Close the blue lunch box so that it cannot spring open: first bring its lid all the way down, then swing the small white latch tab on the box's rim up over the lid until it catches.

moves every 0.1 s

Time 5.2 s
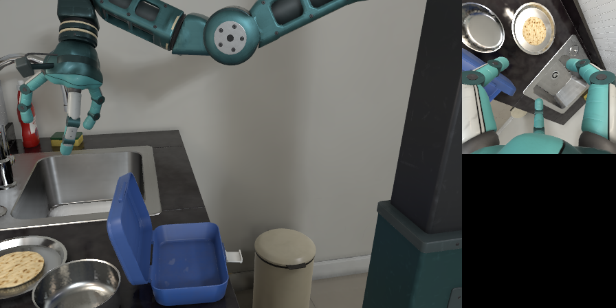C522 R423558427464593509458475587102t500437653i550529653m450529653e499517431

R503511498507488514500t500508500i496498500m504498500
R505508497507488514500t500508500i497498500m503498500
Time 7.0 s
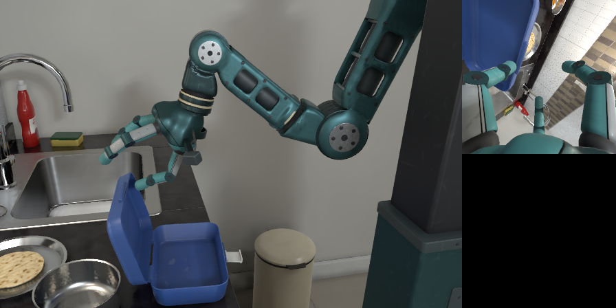C522 R453571418418557493443418501087t500448653i545526653m455526653e546556424

R510524498507492494500
R506516498504495496500
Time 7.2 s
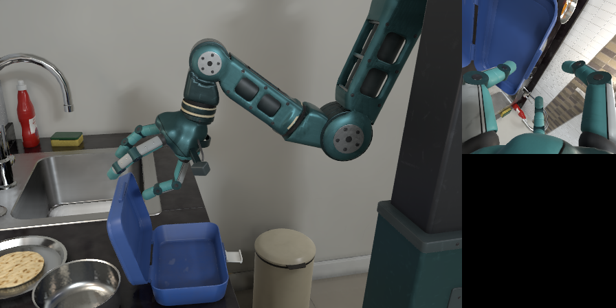C522 R455576417421561491439421495087t500448653i545526653m455526653e548557423

R502507499502498498500
hold
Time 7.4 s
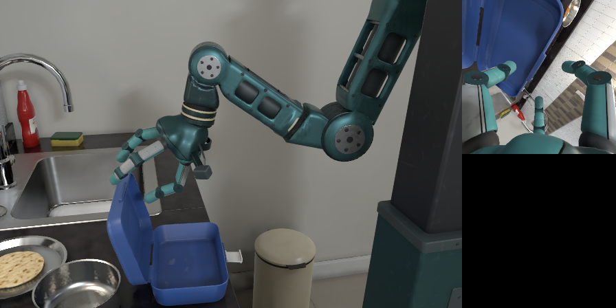C522 R455577417422562491439421493087t500448653i545526653m455526653e548557423

hold
R499501500
R492508499500500498500
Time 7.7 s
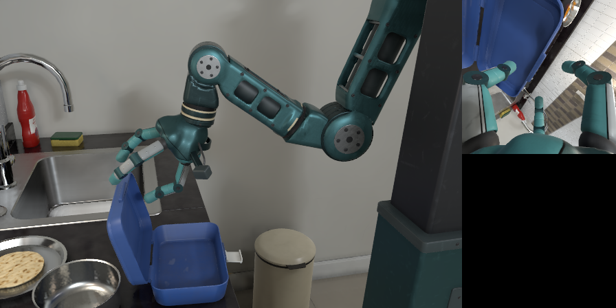C522 R455577417422562492439421493087t500448653i545526653m455526653e548557423

R484517497500500496500
R479524496500500495500
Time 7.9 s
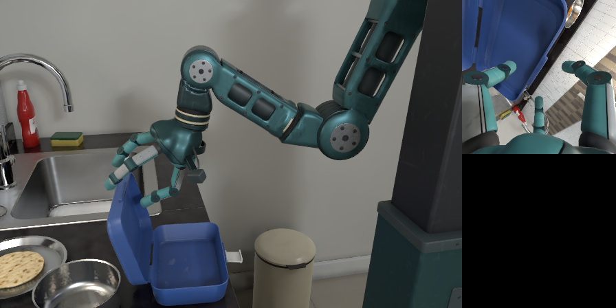C522 R452580417423564492437423493087t500448653i545526653m455526653e545556423

R481527497501500495500
R493523499501500496500
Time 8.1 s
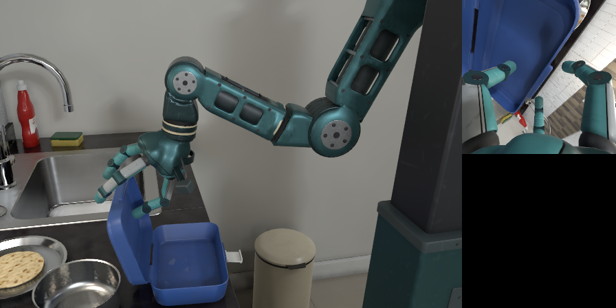C522 R447586416426567492434425493087t500448653i545526653m455526653e541554423

R508515501500500497500
R521504503500500498500
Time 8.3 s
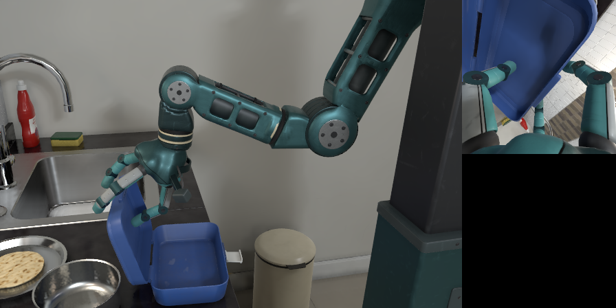C522 R448590416427568492432427493087t500448653i545526653m455526653e542555423

R528496504
R532495505
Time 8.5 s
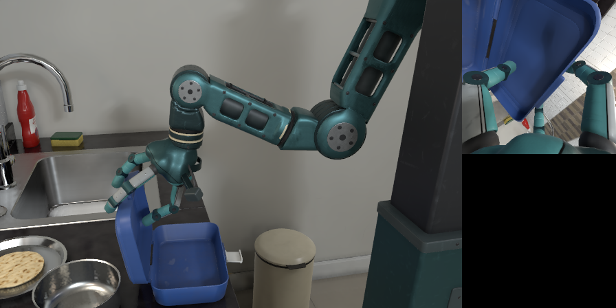C522 R454589417428569492432428492088t500448653i545526653m455526653e546556423

R534496505
R536499504
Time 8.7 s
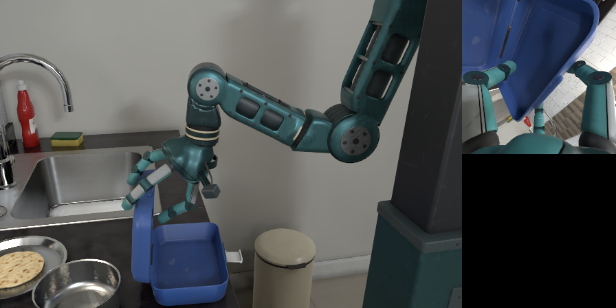C522 R461588418428569492432428492088t500448653i545526653m455526653e552558424

R537502504
R536508505
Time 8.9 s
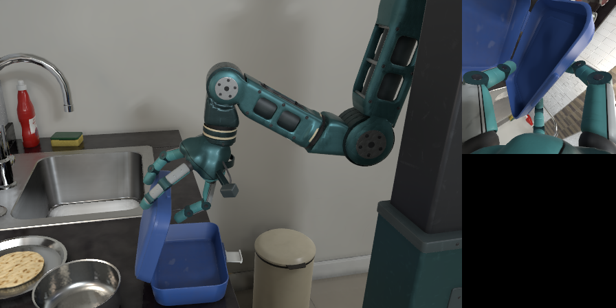C522 R469589419428569492431428492088t500448653i545526653m455526653e560560424

R534513505
R530519504500500499500
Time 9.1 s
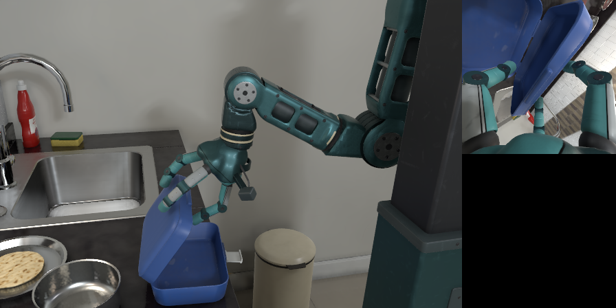C522 R476591420428569492432428492088t500448653i545526653m455526653e568561424

R525523503
R520524503
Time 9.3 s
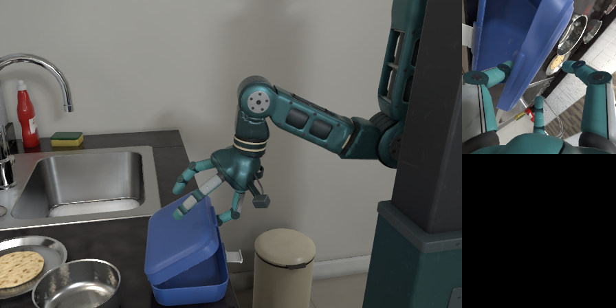C522 R482596420428569492431428493088t500448653i545526653m455526653e574561424

R517523502
R514519502
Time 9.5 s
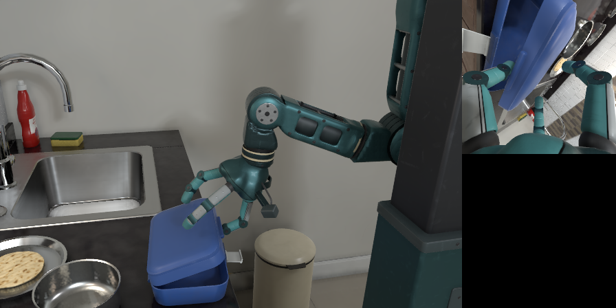C522 R485601421429569492431428492088t500448653i545526653m455526653e579561424

R513515502
R514511502
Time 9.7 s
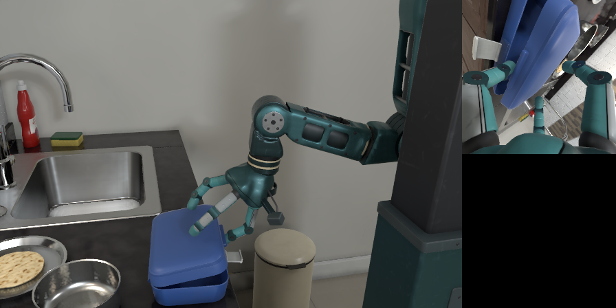C522 R488604421429570492431428492088t500448653i545526653m455526653e582560424

R516508502
R520505502
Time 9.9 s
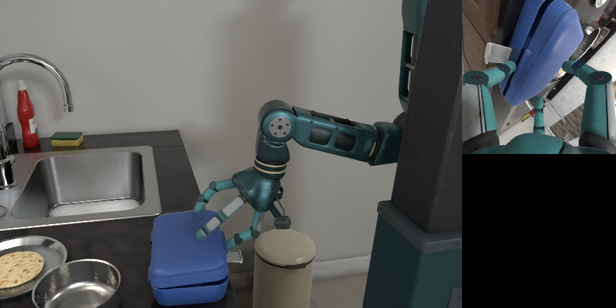C522 R491606421429570492431428492088t500448653i545526653m455526653e586560424

R521503503
R515502502
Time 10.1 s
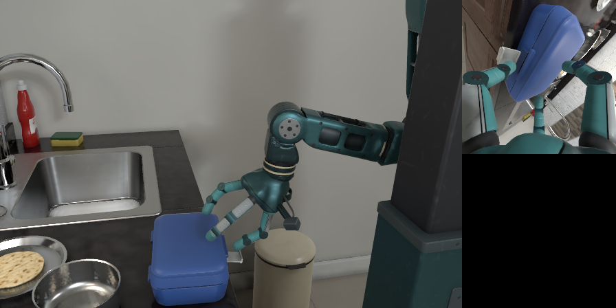C522 R496607422429570492431428493088t500448652i545526653m455526653e591559424

hold
hold
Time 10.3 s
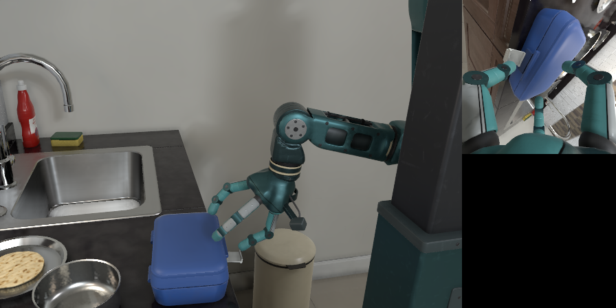C522 R498607422428569492431428493088t500448652i545526653m455526653e592559424

R499500500
hold
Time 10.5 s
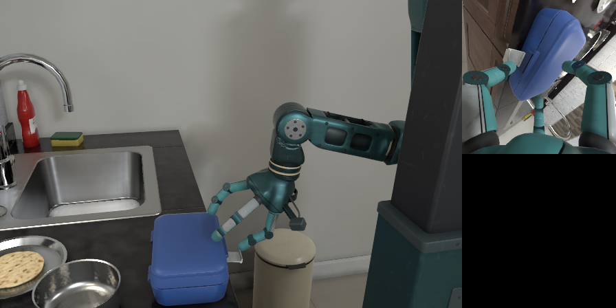C522 R497607422429570492431428492088t500448652i545526653m455526653e592559424

hold
R504502499500500503500t500494500i505503500m495503500
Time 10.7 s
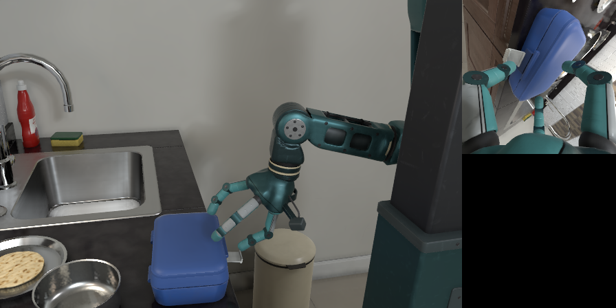C522 R497607422429570492431428492088t500448652i545526653m455526653e592559424

R507504499499499506500t500489500i510506500m490506500
R508508499499499506500t500485500i513507500m487507500
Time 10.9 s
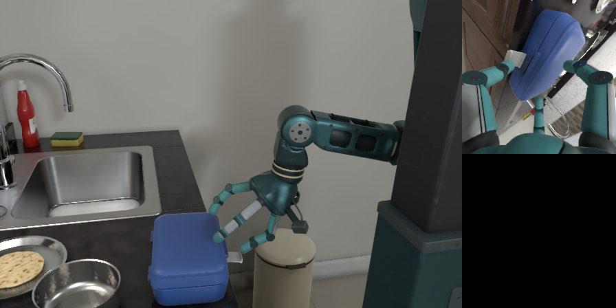C522 R498608422426567491434425492097t500443653i549528653m451528653e595558424

R505511499499500504500
R499512498500500502500
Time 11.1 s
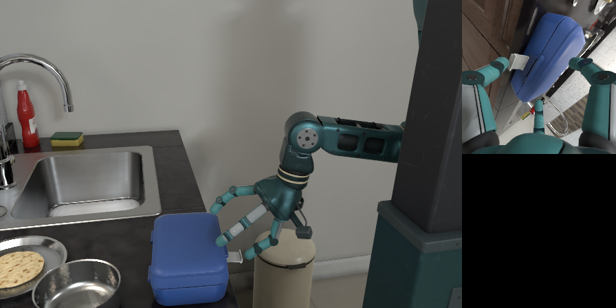C522 R500610421424564491436423493115t500434653i557533653m443533653e598557424

R493510499500500501500
R490506499
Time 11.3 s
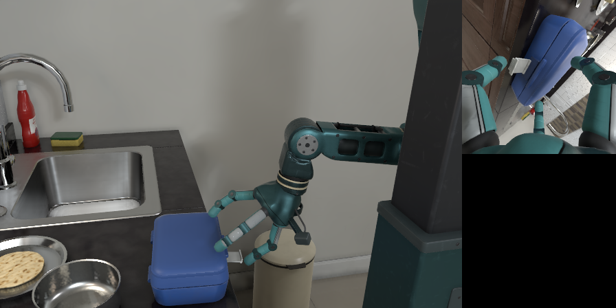C522 R498612421423563491437423493118t500432653i558534653m442534653e597557424

R491502499
R495495499
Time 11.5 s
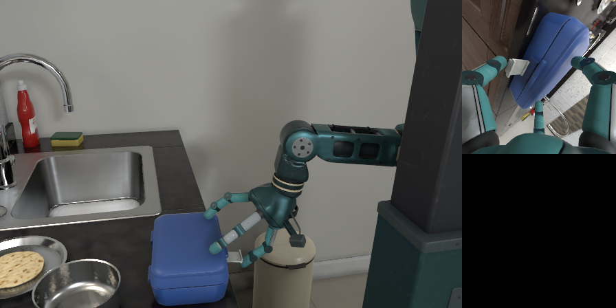C522 R496613421423563491437423493118t500432653i558534653m442534653e595558424

R499489500
R499485500t500501500
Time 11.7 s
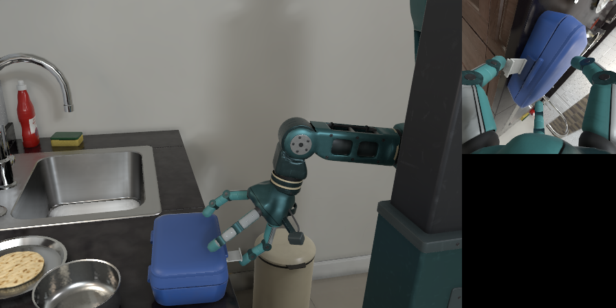C522 R496611421423564491437423493119t500431652i558534653m442534653e595558424

R497485500
R493486499
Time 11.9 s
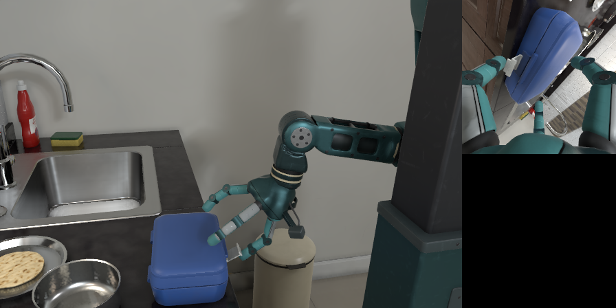C522 R496607421423563491437423493119t500432652i558534653m442534653e595558424

R491488499t500501500
R490491499
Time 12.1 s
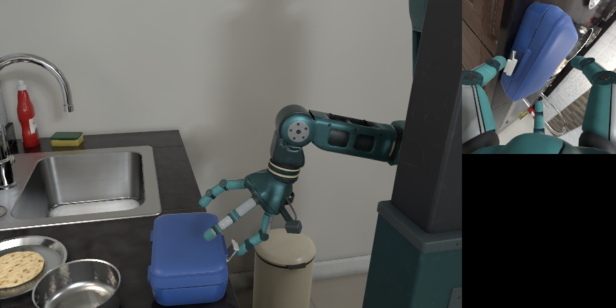C522 R494605421423564491437423493119t500432652i558534653m442534653e593559424

R489494499
R491498498
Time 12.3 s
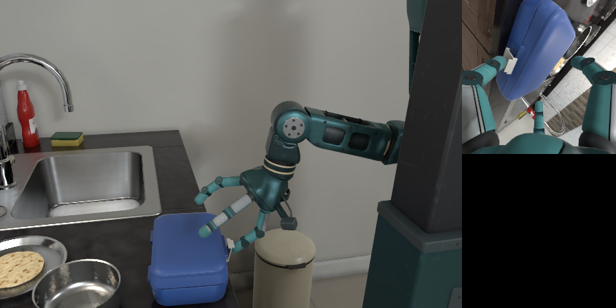C522 R492603420423564491437423493118t500432652i558534653m442534653e590559424

R493500499
R496500500
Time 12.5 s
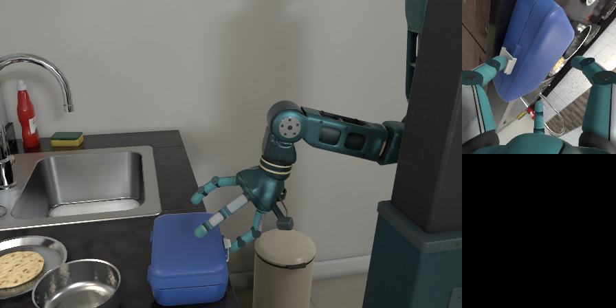C522 R490603420423564491437423493118t500432652i558534653m442534653e589559424

R498500500
hold
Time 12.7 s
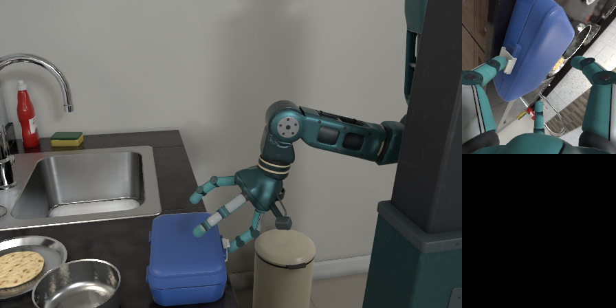C522 R490603420423564491437423493118t500432652i558534653m442534653e588559424

hold
R512499502t500497501i503502500m497502500
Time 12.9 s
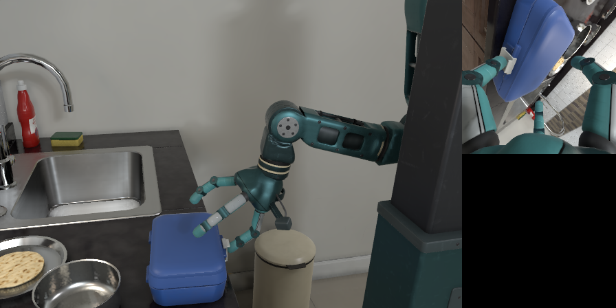C522 R490603420423564491437423493119t500432652i558534653m442534653e588559424

R525498504t500490500i508504500m492504500
R536496505t500488501i512507500m488507500
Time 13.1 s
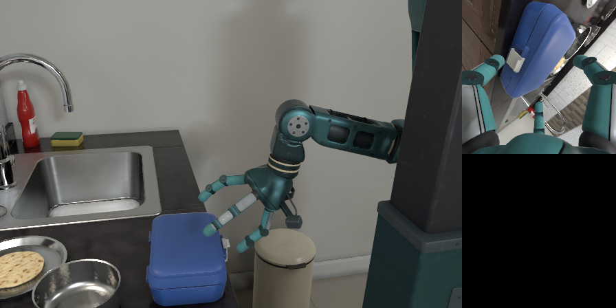C522 R496603421423564491437423493130t500426653i563536653m437536653e593558424

R541493506t500490500i512507499m488507499
R544491506t500492500
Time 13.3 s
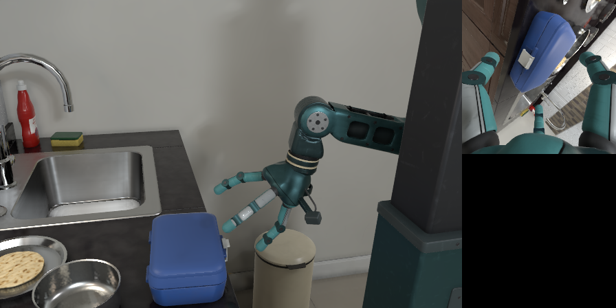C522 R505601422423564491437423493147t500419653i571541652m429541652e602556423

R543490506500499500500i503502500m497502500
R536490505
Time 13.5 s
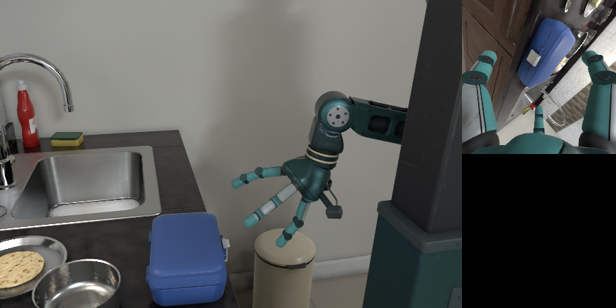C522 R514599423423564490437423492148t500416653i573542652m427542652e611552421

R527493504
R514496502
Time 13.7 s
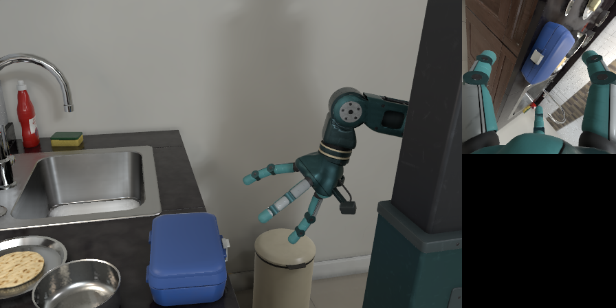C522 R519598424424564490437423492148t500415653i573542652m427542652e616549417

hold
R500500500
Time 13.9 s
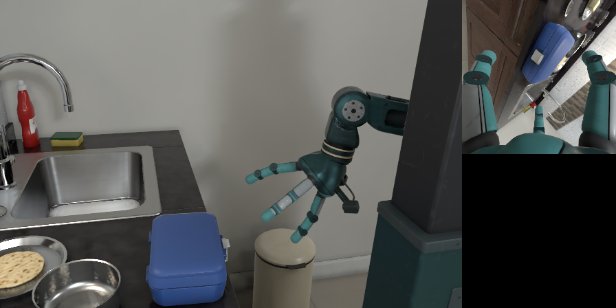C522 R520597424423563490437423492148t500415653i573542653m427542653e617548416

hold
hold
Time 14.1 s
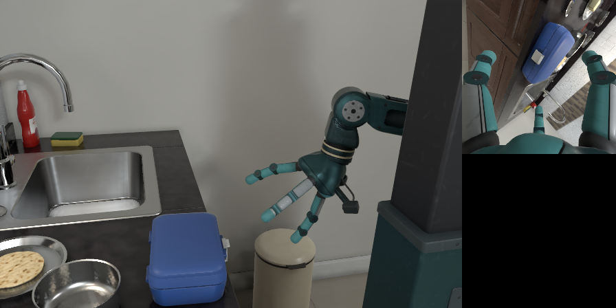C522 R520597424423564490437423492148t500415653i573542653m427542653e617548416

R500500500
hold
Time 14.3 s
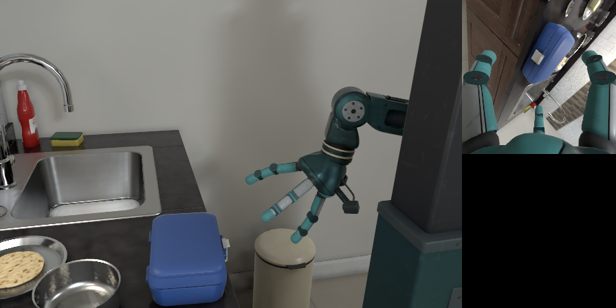C522 R520597424423564490437423492148t500415653i573542653m427542653e617548416

hold
hold
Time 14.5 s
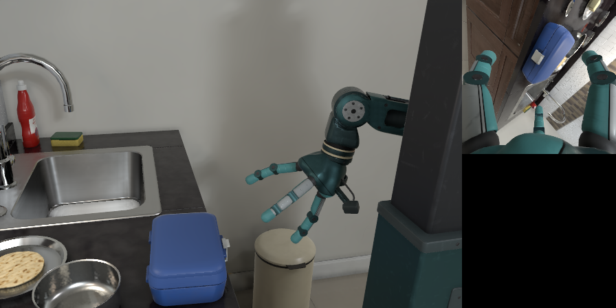C522 R520597424423564490437423492148t500415653i573542653m427542653e617548416

hold
hold
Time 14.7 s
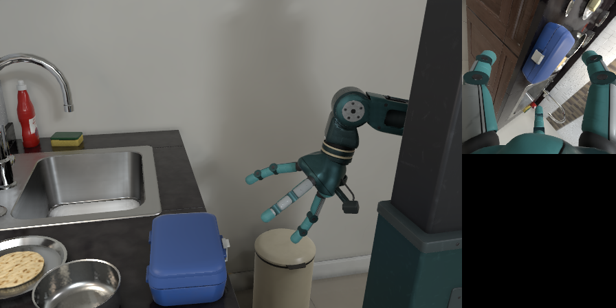C522 R520597424423564490437423492148t500415653i573542653m427542653e617548416

done
